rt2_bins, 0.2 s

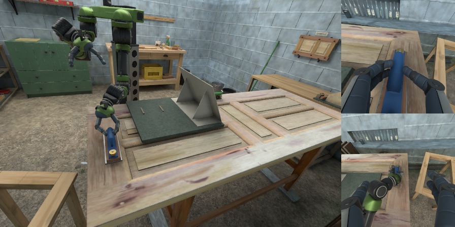R 495 463 1160, 32 76 -57, 92 -39 0, 124, tips 0 -71 146, 12 70 147, -12 70 146. L 563 685 885, 37 75 -54, 89 -46 -3, 18, tips 0 16 142, 12 -17 145, -12 -21 146. Base. Camera 904 1235 1373, -73 -47 -51, -58 81 10

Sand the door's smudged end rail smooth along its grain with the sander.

0 128 128 128 128 128 128 4 128 128 128 128 128 128 128 128 128 155 175 128 128 128 128 248 128 128 128 128 128 128 128 128 128 128 128 128
